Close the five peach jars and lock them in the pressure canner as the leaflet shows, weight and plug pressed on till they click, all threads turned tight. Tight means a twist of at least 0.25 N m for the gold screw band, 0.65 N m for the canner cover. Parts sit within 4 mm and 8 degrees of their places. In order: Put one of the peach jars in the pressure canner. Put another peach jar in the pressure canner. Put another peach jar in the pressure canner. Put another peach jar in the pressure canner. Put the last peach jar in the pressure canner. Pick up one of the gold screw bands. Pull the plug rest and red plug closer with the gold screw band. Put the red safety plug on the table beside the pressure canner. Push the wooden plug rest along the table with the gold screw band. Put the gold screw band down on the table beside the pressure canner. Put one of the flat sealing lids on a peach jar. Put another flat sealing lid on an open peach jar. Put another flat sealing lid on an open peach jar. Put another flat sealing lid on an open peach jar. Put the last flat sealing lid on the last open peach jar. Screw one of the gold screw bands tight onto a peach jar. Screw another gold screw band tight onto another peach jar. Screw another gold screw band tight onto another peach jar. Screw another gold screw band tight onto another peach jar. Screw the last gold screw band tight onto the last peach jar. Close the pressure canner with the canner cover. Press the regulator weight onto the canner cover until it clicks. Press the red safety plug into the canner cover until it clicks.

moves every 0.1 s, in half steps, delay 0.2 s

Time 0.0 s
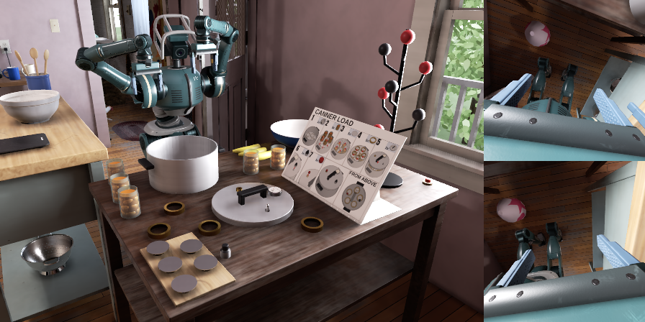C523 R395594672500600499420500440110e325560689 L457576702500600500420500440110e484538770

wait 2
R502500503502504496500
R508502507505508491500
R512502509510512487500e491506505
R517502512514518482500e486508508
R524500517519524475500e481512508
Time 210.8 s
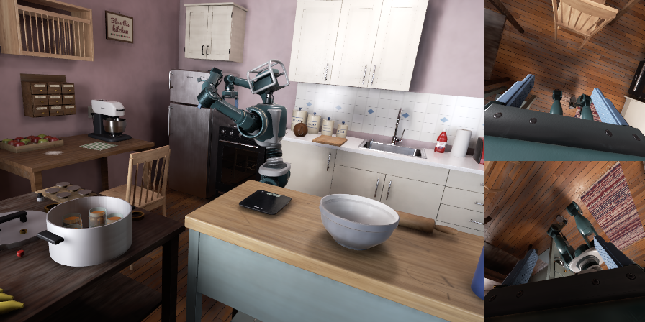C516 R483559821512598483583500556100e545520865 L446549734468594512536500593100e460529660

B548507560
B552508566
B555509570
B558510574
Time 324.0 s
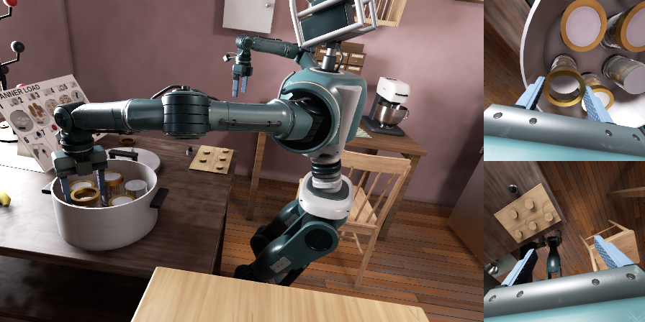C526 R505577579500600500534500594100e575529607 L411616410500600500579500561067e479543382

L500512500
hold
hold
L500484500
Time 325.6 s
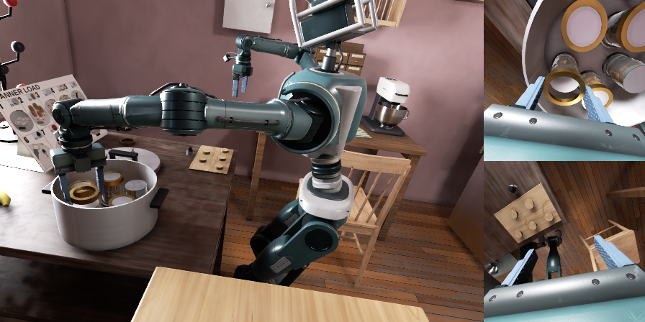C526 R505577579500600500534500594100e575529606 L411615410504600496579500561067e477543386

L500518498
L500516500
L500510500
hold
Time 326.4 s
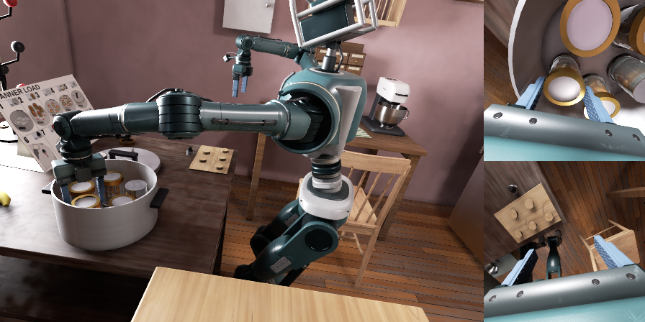C526 R505577579500600500534500594100e575529606 L411621410506600494579499562067e475546388

hold
L500496500
L500474500501500502500
L500450500505498505500
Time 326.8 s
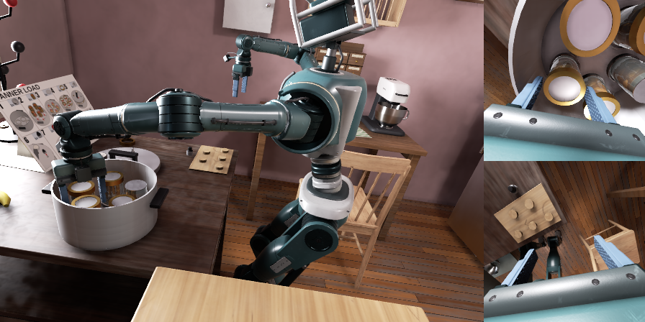C526 R505577579500600500534500594100e575529606 L411621410506600494579499561074e475546388

L502440499508496508500
L502448499510494509500
L500470500
L500490500
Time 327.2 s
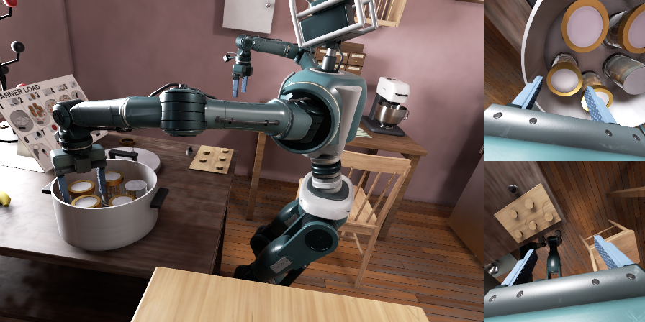C526 R505577579500600500534500594100e575529606 L411613410502600497578500563074e478542384

L500500502500500500500
hold
L500504500
L500524500
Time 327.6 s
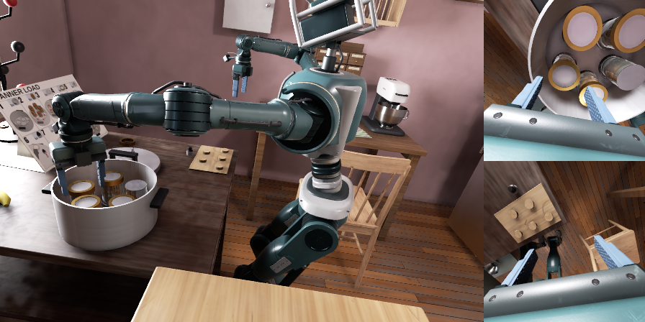C526 R505577579500600500534500594100e575529606 L411609410500600500577500564074e479541382

L500546500
L500554500
L500548500
L500532500
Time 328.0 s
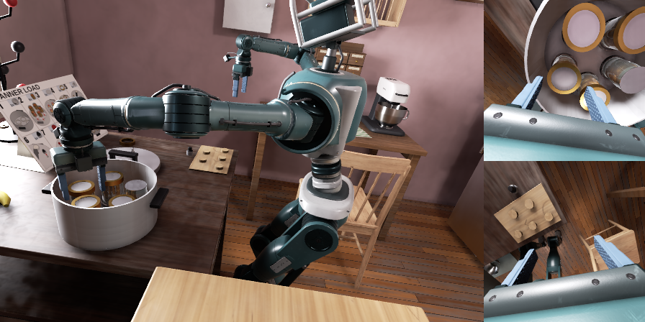C526 R505577579500600500534500594100e575529606 L411614410500600500577500564074e479543382

L500518500
L500508500
hold
hold
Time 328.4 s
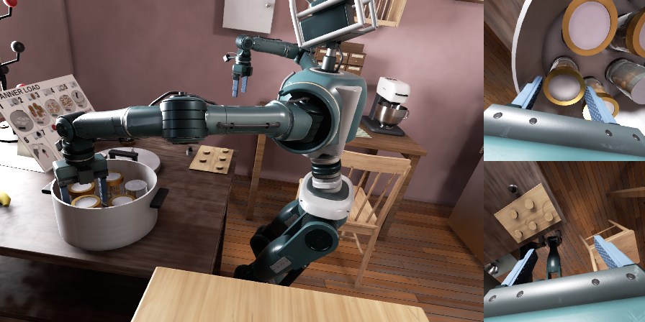C526 R505577579500600500534500594100e575529606 L411621410500600500577500564074e478546383

L500500500500500500483
hold
hold
hold
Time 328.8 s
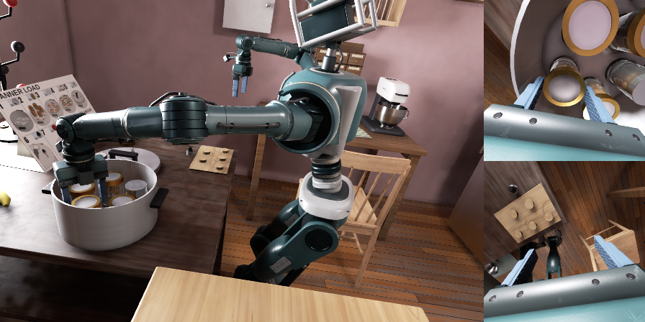C526 R505577579500600500534500594100e575529606 L411621410500600500577500564067e478546383

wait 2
L500504500500530500500e500496502
L500508500500562500500
L500508500500588500500
L500508500500600500500
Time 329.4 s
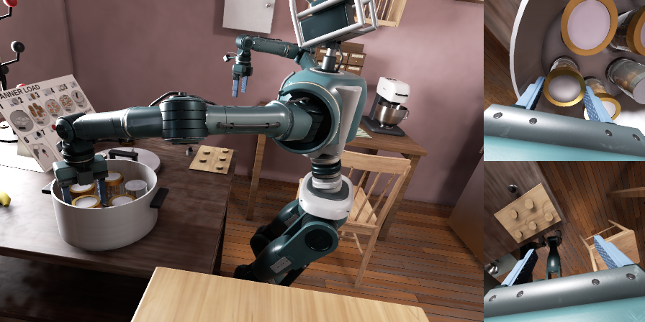C526 R505577579500600500534500594100e575529607 L411621410500600500582500558067e478546383

L500510500500606500500
L500508500500608500500
L500508500500608498500
L500508500500608498500e502500500
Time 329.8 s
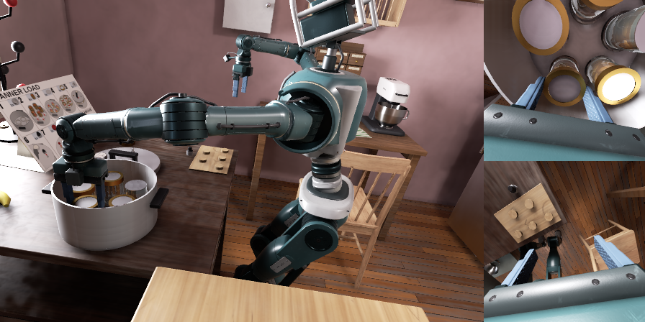C526 R505577579500600500534500594100e575529607 L411622410500600500600500493067e478547383

L502508500500608500500
L502508500500608498500
L502508500500608498500
L502508500500608498500
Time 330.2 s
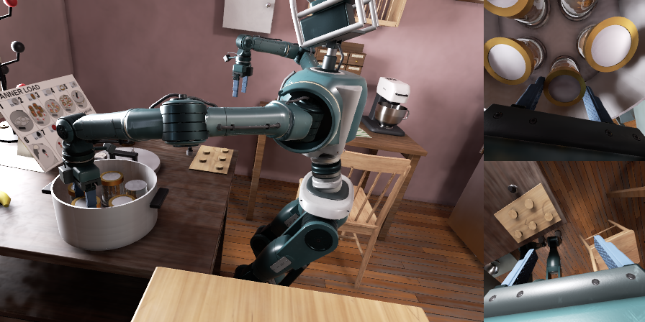C526 R505577579500600500534500594100e575529607 L411622410499600500566500425067e478547383

L502508500500608498500
L502508500500608498500
L502508500500608498500
L502508499500608498500e497500503
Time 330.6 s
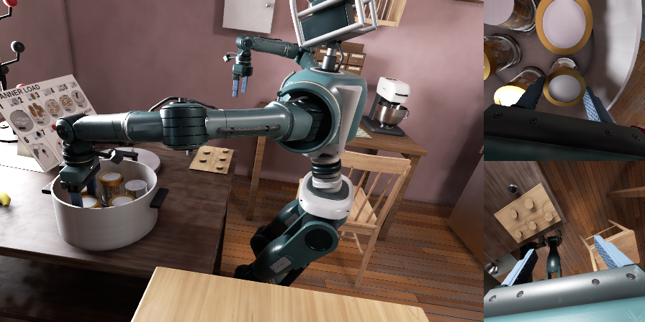C526 R505577579500600500534500594100e575529607 L411622410499600500494500400067e478549382

L502508499500608498500
L502508499499608498500
L502508499499608498500
L500508498500606498500
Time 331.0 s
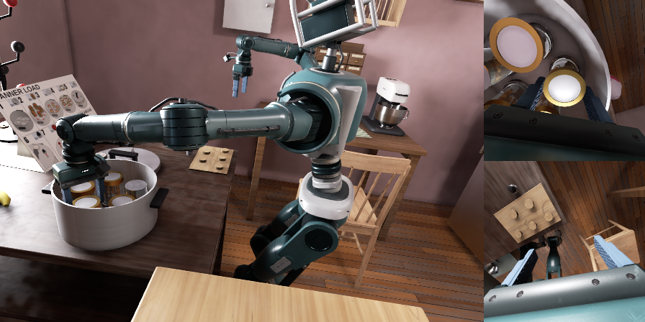C526 R506577579500600500534500594100e575529607 L411622411499600500425500433067e478549382

L500508498500608498500
L500508498500608500500
L500508498500608500500
L500508498498608500500e500500502
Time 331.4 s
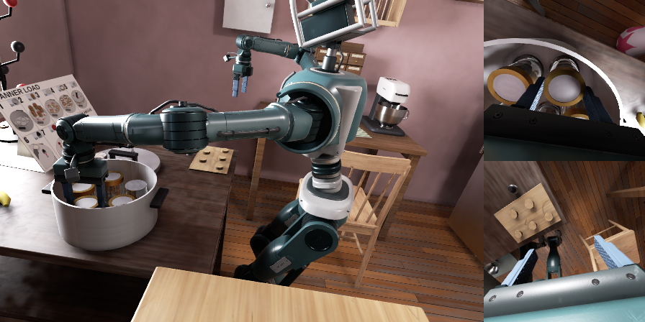C526 R506577579500600500534500594100e575529606 L411622411500600500400500505067e478550382

L500508498500608500500e500498500
L500508498500608498500
L500508498498606500500
L500508498500604500500
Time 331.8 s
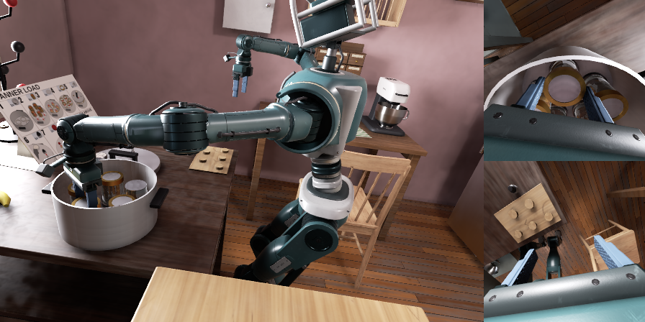C526 R505577579500600500534500594100e575529607 L411622411499600501433499574067e479550382

L500508498500594498500
L500508500498578500510
L500508500498548500507
hold
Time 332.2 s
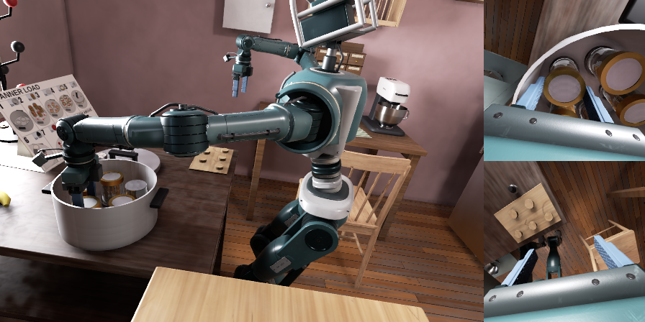C526 R505577579500600500534500594100e575529607 L411622410500600501500499600067e479551382

hold
L500496500500496500500
L500478500500470500500
L500462500500438500500
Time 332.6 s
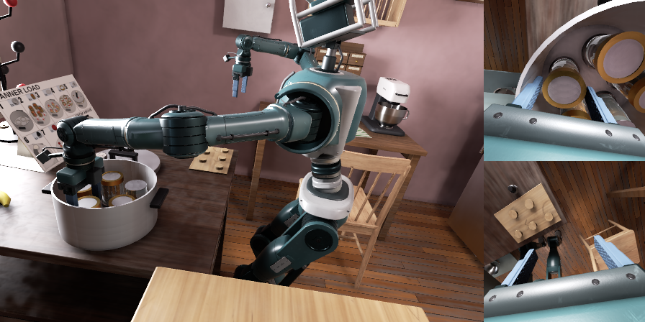C526 R505577579500600500534500594100e575529607 L411623410500600500521500598074e479552382

L500470500500412500500e505482497
L500488500500400500474e500486502
L500498500500394500500
L500500500500392500500
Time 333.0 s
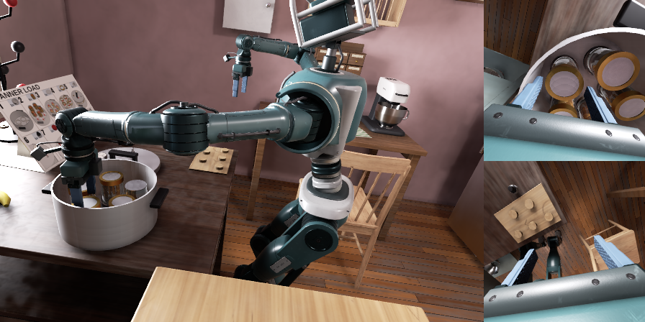C526 R505577579500600500534500594100e575529606 L411618410500600500481500598074e479549381

L500500500500392500500
L500502500500394500500
L500502500500404502500
L500502500500422502500
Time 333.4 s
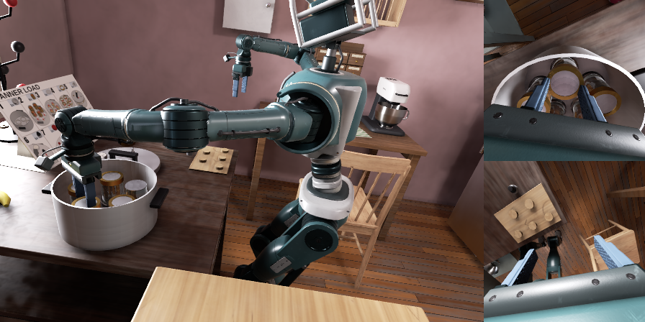C526 R505577579500600500534500594100e575529606 L411618410500600500417500556048e479549382

L500512500500454500500
L500524500500488500500
L500524500500528500500e497500505
L500524500500562500500e497502503
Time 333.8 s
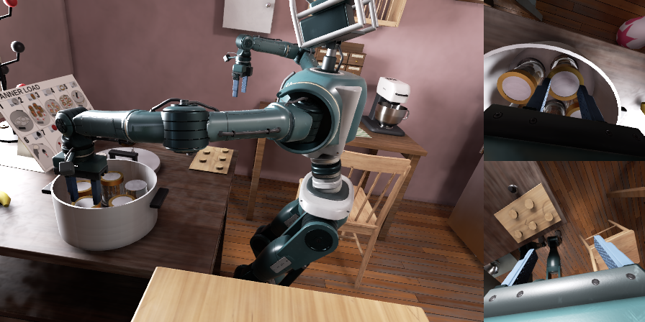C526 R505577579500600500534500594100e575529606 L411619410500600500400500504048e479549381

L500530500500588498500
L500538498500604498500
L500542500498610500500
L500546500500612500500
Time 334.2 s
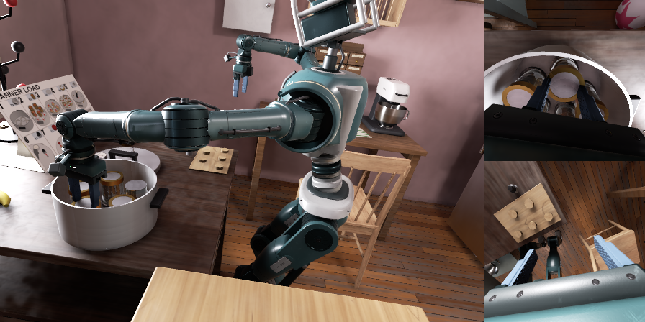C526 R506577579500600500534500594100e575529607 L411619410500600500408499540048e479549382

L500548500500612498500
L503548497499610498500
L503548497499602498500
L504548499499586496500e498510501
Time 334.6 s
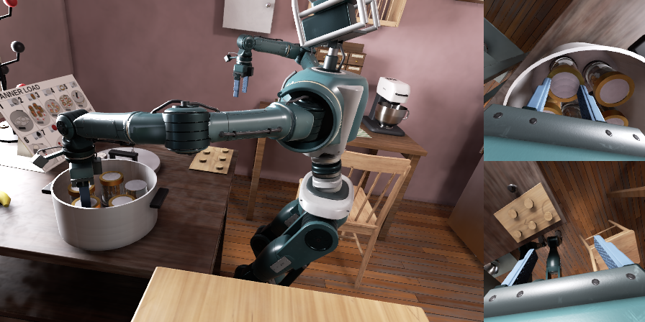C526 R506577579500600500534500594100e575529607 L411619411499600500462499593048e478551382

L504548499499554496500
hold
hold
hold
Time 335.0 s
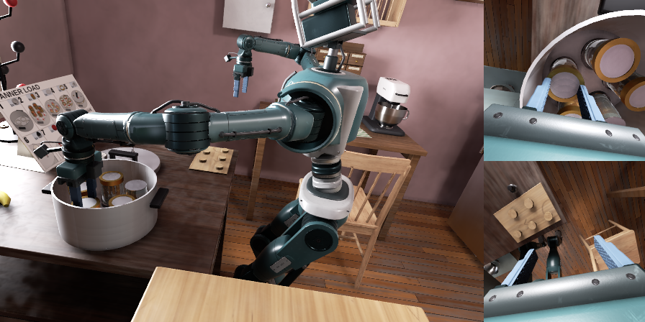C526 R506577579500600500534500594100e575529607 L411619410498600500516500599048e479550382

L504532499
L502516499
L502502500
R497502503500502500484 L505488503500508498500
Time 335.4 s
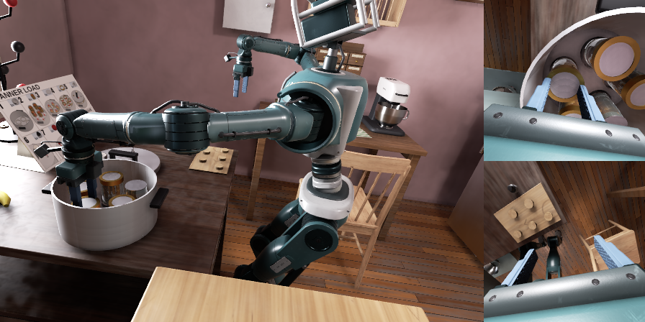C526 R506577579500600500534500594100e575529607 L411619410499600500517500599048e479550382

R501514527501508504500 L521470514500508500500
R505532555504516509500 L541452525500506500500
R506550582507524514500 L562440540500506500500
R506560598509530515500 L576430548500508500500
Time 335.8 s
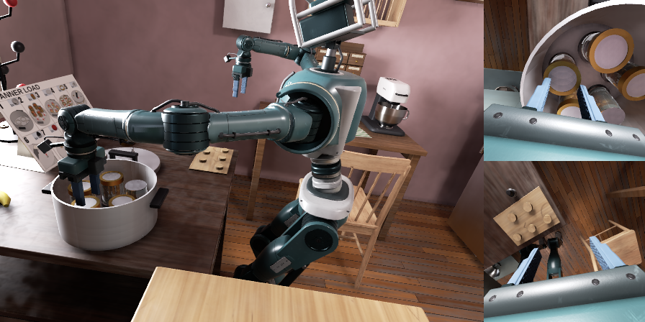C526 R505579583498600501538500593084e576530607 L414615412500600500521500598048e480549380

R507564609509534515500 L582426552500508500500
R507564611510534517500 L584424552500508498500
R507564611513534516500 L584424552500508498500
R507564611513534514500 L584424552500508498500e515472489
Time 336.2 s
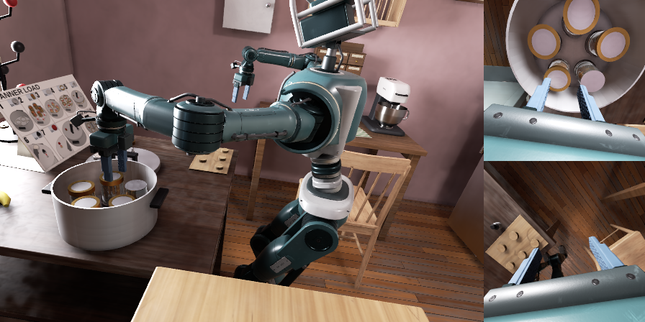C526 R507591604489599508557500582084e586540609 L430601422499600500526500597048e486544373

R509564612515534514500 L584424552500508498500
R509562612515534514500 L580428551500506498500
R508562614515534512500 L566442541500506498500
R508562614517534513500 L546458530
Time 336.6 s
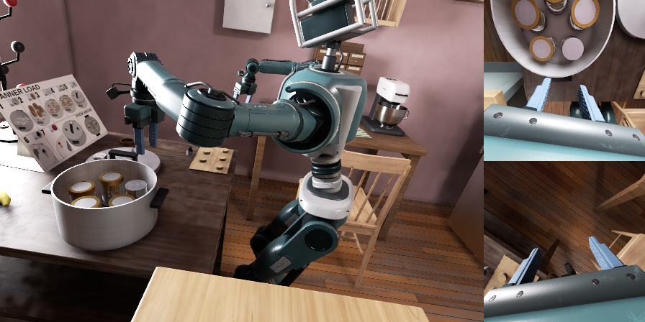C526 R509605627482596521576500565084e593547609 L447584433499600500532500595048e489539371

R509562612518534511500 L525478517500502498500
R511562612518534509500
R509560612518532509500
R510558608519532507500
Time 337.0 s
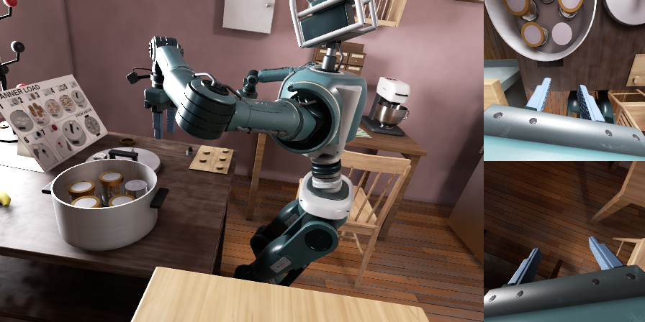C526 R512618651482591536590500545084e592549610 L456577438499600500534500594048e489536372

R509546587515526506500 L500500500
R505534563511518505500
R500516533505510503500
R498506510502504500500
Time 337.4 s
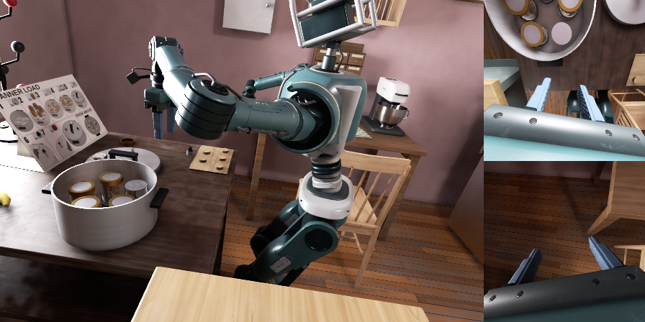C526 R514629672487586550597500525084e582551610 L456577438500600500534500594048e489536372

hold
hold
hold
hold
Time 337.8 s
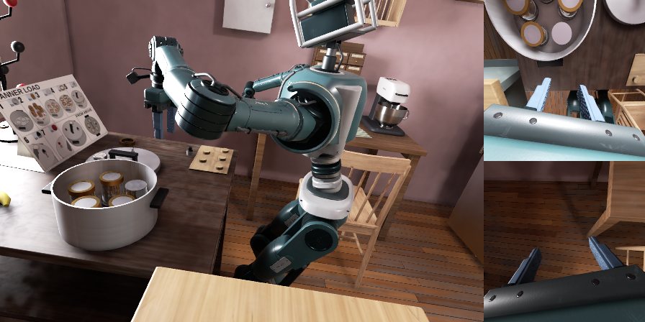C526 R514630674488585551597500522084e579552610 L456577438500600500534500594048e489536372

R500500500
R502500500
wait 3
B500500503
B500501511
B500503522
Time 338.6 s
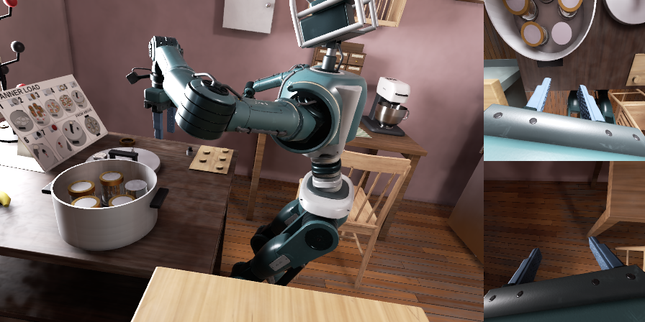C526 R514630675488585551597500522084e579552610 L456577438500600500534500594048e489536372

B501504534
B501505546
B501506555
B500508563
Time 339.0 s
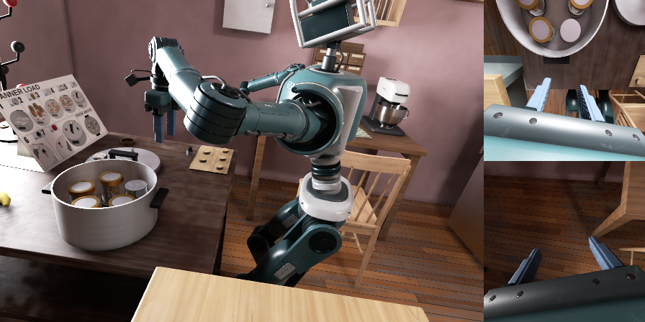C526 R502630670485585551596500528084e571552609 L458577430500600500528500596048e495536366

B500509570
B500509576
B501509578
B501509580
